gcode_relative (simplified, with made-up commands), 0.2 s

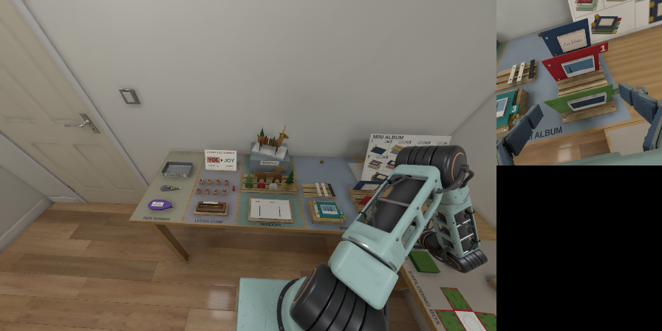R 395 -463 82, 76 0 -65, -1 -100 0, 138. Base. Camera 1 139 781, 71 3 -71, 5 -100 0

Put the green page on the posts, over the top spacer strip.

G91 G1 X-0.4 Y0.0 Z-0.3 A-0.4 B0.0 C0.1 S112.0
